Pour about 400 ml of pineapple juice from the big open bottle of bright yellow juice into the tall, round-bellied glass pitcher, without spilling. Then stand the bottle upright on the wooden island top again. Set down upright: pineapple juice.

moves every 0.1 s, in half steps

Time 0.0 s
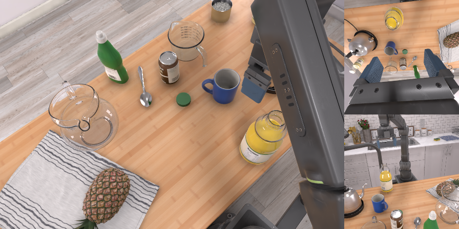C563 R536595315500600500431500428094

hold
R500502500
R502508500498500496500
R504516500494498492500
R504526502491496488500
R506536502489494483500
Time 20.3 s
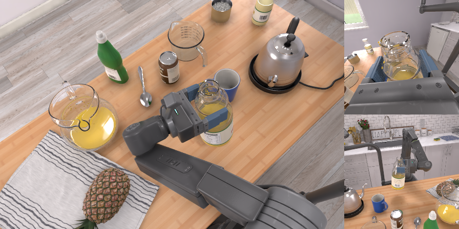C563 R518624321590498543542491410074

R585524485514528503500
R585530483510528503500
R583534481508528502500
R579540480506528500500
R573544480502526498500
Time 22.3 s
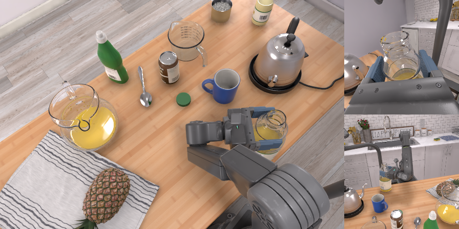C563 R554644312600494502502499400074

hold
R500496500498500492500
hold
hold
hold
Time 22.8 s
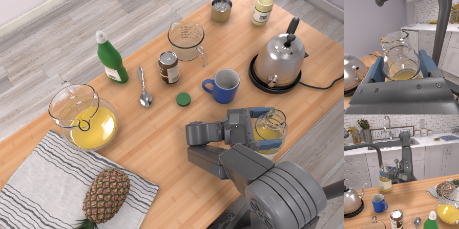C563 R554644312600491502502498400074

R500500500500500506520
hold
R500500500
hold
hold
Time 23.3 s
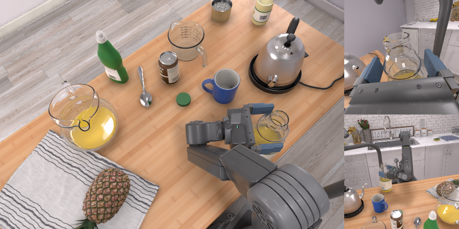C563 R554644312600494502502499400094

hold
hold
R500500500
hold
hold
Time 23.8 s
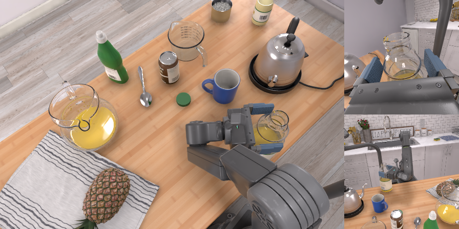C563 R554644312600494502502498400094

R502506498502500508500
R502512498505500512500
R502510498503500510500
hold
hold
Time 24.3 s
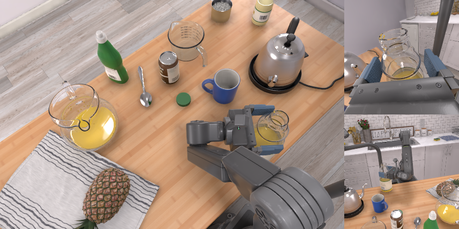C563 R554646312600500502502500400094

hold
R502496500
R502494500500500500460
R502496500500500500460
R500498500500500500460
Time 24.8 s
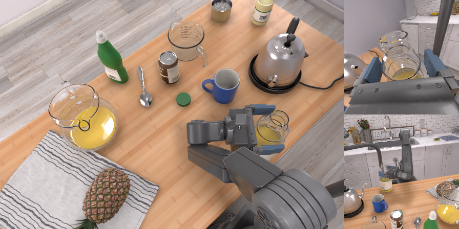C563 R554645312600500502502500400094

hold
R500500500
hold
hold
R500500500500500500460
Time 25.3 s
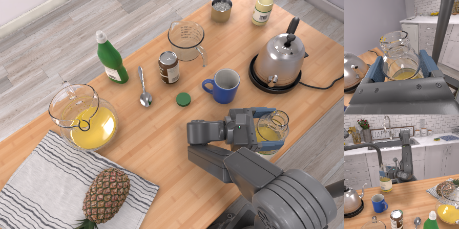C563 R554645312600500502502500400074

R500500500500500500460
R500500500500500500490
R500500500500500500490
R500500500500500500490
hold
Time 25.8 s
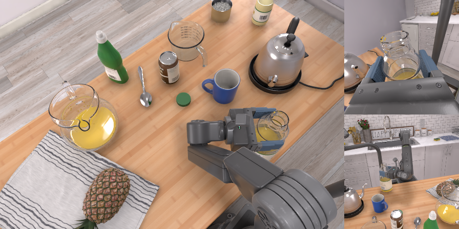C563 R554645312600500502502500400074

hold
hold
hold
hold
R496496502
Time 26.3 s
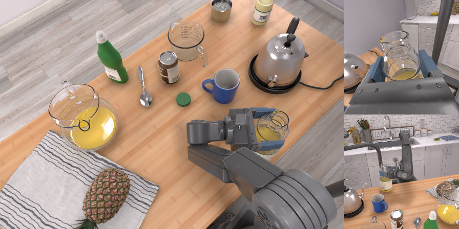C563 R554645312600501502502500400074

R490490505500496500500
R480478507502492498500
R472468510502490498500
R463456514502488498500
R451450517502482498500
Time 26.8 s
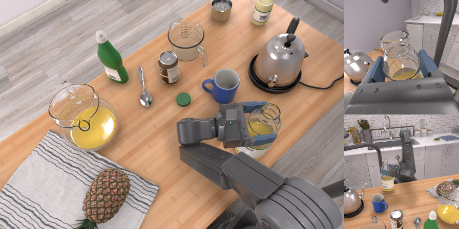C563 R547639314599500511511501401074

R439446519500478498500
R429446520498474498500
R419450520498472498500
R415454519496472496500
R413460519492470494500
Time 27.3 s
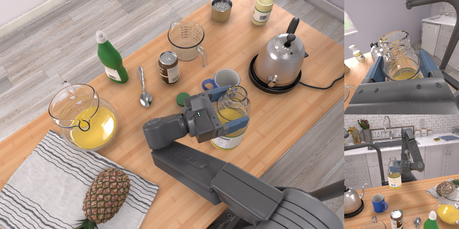C563 R526626319594501535535497406074

R415466517488470493500
R417472515485472491500
R419478514483474489500
R423482512481476487500
R424486510481478485500
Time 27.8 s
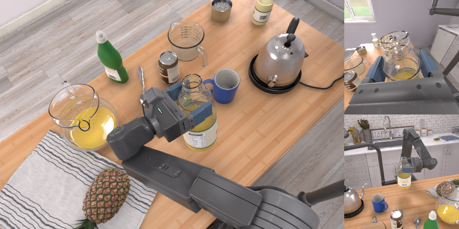C563 R506621322584501554554481418074

R428488508481478483500
R432490508481480481500
R436490507479482481500
R436492505479482479500
R438494505481482479500
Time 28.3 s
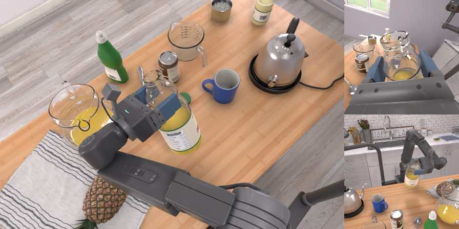C563 R486619324572500570563456435074

R440496505481482477500
R440494503481482477500
R440494501481484477500
R440494501481484475500
R440496503481484473500
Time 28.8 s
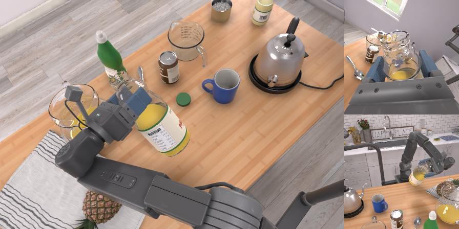C563 R470619325560500580561435454074

R440496503483484473500
R440494501483484473500
R440494499483482473500
R440496499485482473500
R446496499487486475500
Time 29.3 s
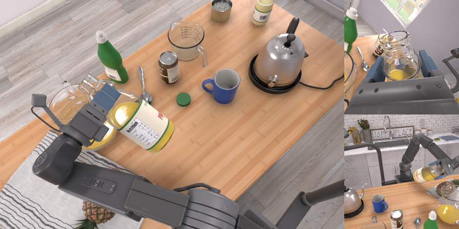C563 R454619325548500588551418473074

R454496498489488477500
R462494500491488478500
R470494500493490482500
R480496499495494486500
R488496499495498488500
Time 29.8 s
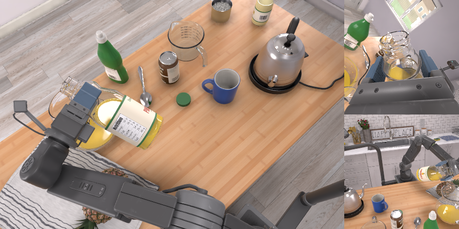C563 R445619325541500591543412481074

R496496500
hold
R500496500498500492500
R500496500497500490500
hold
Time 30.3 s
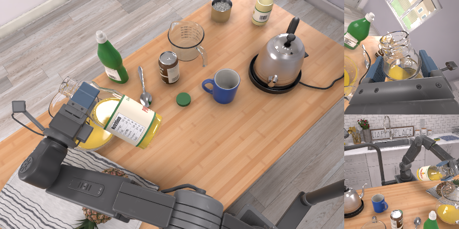C563 R445618325541500591541411482074

hold
R500496500498500492500
hold
hold
R502496500497500488500
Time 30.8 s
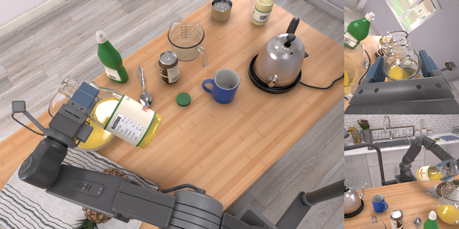C563 R445618325541500591540410482074

R502498500495500482500
R502498500491500478500
R500498500491500478500
R500498498491500476500
R500498500489500475500
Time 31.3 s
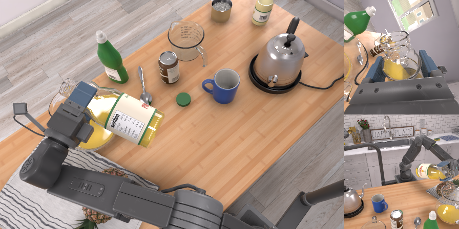C563 R445619325541499591526404488074

R500496500489500473500
R500494500489500475500
R500494500491500474500
R498494500491500476500
R498496500491500476500
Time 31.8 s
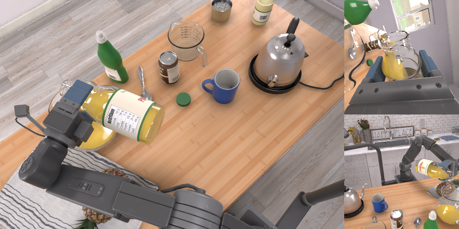C563 R444619325541500591509400496074

R498494500491500478500
R498494500493500480500
R498494502493500484500
R500496500495500488500
R500496500
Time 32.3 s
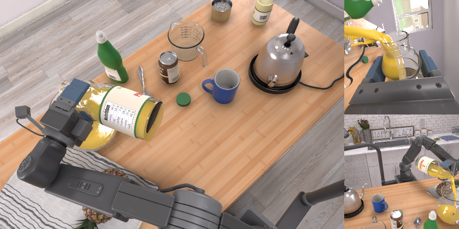C563 R444618325541500591499400500074

hold
hold
hold
R502496500500500496500
R502498500500500498500
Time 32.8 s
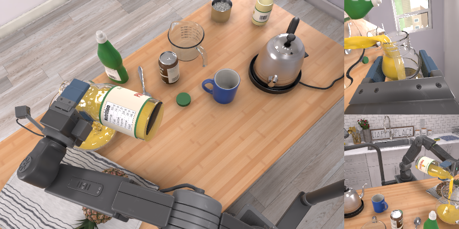C563 R444618325541500591501400499074

R502498500502500502500
R502498498504500506500
R502498498505500510500
R504498498507500512500
R504498500509500516500
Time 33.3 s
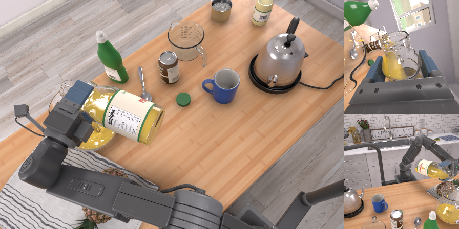C563 R445619325541500591515401493074

R502498500511500519500
R500498500511498521500
R502496500509500522500
R514494499509504520500
R526494501511506519500
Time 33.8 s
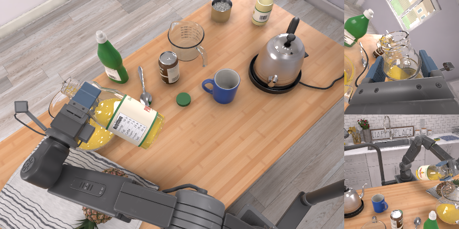C563 R447619325542500591540410481074

R542496502511510517500
R556498501511514517500
R564498501511518517500
R562498499511518517500
R562496499513516515500
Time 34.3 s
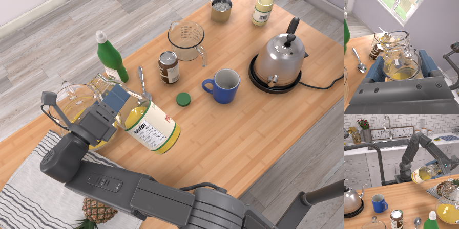C563 R462619325554499584555425464074

R562498499513516515500
R560498499513516515500
R560496499513516517500
R560498497515516517500
R560498497517516515500
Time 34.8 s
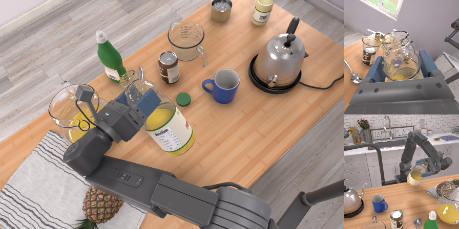C563 R478619325566499576562444445074

R560498497517516515500
R560498497515516515500
R562498497517518515500
R562500495517518515500
R564502495517518513500
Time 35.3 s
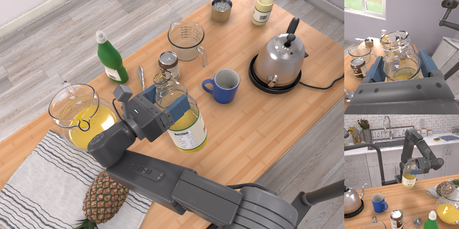C563 R495620324577499564560466428074

R566504492519518513500
R570504492519520511500
R572506492519522511500
R576510490517524509500
R579514488517524509500
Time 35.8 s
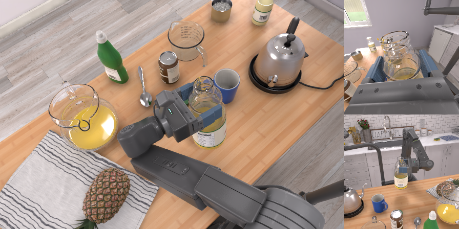C563 R515623322588498547547487413074

R583518485514526507500
R585524483512528505500
R585530481510528503500
R583536481508528502500
R579542480506528500500
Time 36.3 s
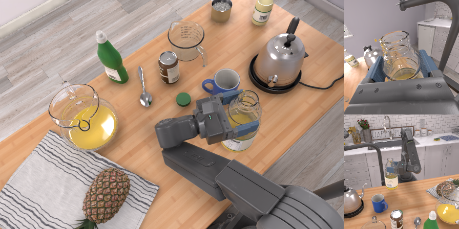C563 R538631317597497523523499403074

R573544480502526500500
R561542483500522500500
R547538483500518500500
R535532486498514500500
R528526490498510500500
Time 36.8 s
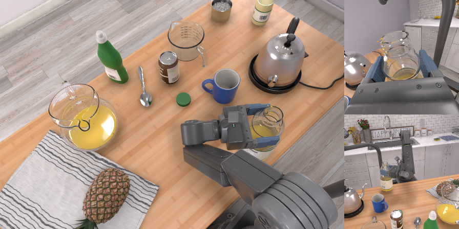C563 R551642313600497507507500400074

R520516493500508500500
R512510495500506500500
R508508496
R506504498500502502500
hold
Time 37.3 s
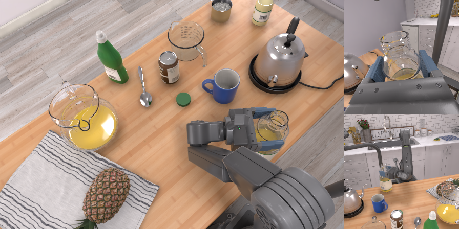C563 R555645312600499502502500400074

R500500500
hold
hold
R500496500498500494500
hold
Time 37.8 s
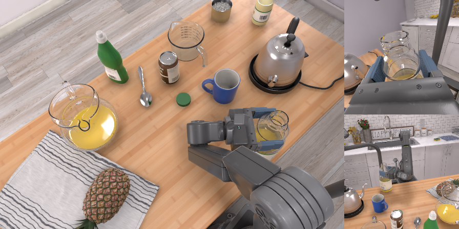C563 R554645312600497502502500400074

hold
hold
R500496500498500494500
hold
hold
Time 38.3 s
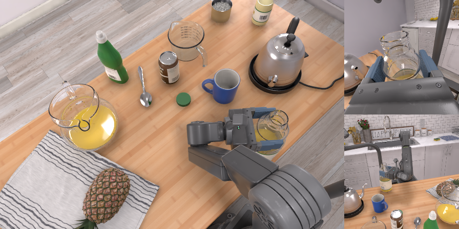C563 R554645312600495502502499400074

hold
R500502500500500504520
hold
R500500500
hold
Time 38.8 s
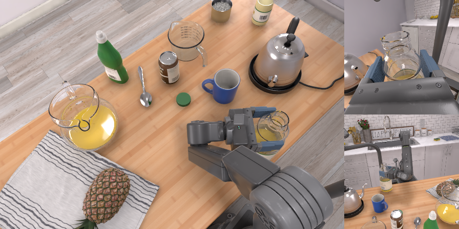C563 R555645312600497502502500400077

hold
R500500500500500500500
R498502500500500502500
R492504500500498506500
R484504499501498512500
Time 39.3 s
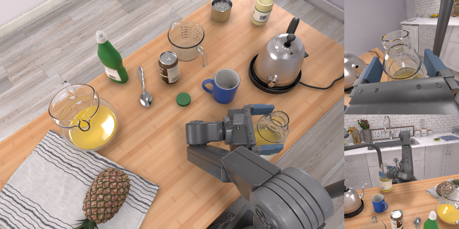C563 R553645312600500503503500400094

R468500498501496514500
R454494496499492514500
R442484495499488514500
R438476493499486512500
R443474491499486510500
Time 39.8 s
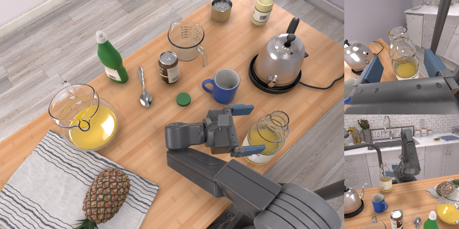C563 R539642310598512512512500401094

R455478490501488510500
R470486494500492506500
R482492497500494504500
R492496498
hold
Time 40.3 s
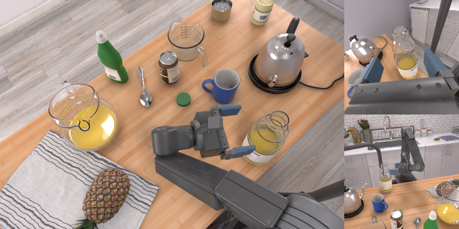C563 R533639309597517518519501402094

hold
hold
hold
hold
hold
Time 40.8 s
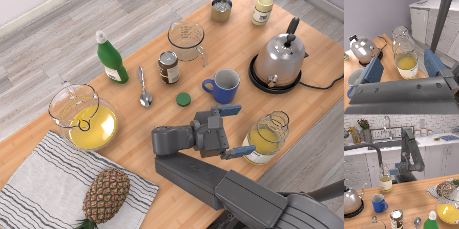C563 R533639309597517518518501402094

hold
hold
hold
hold
hold
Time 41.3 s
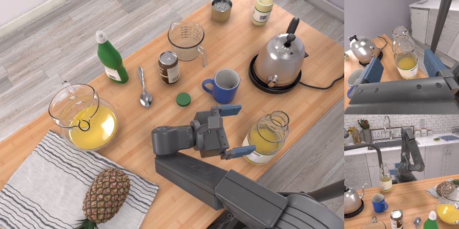C563 R533639309597517518518501402094

hold
hold
hold
hold
hold
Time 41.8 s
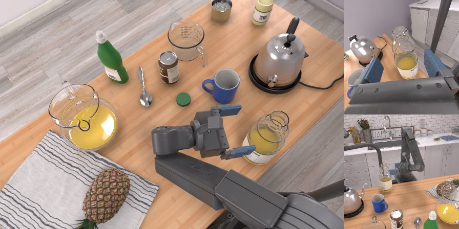C563 R533639309597517518518501402094

done
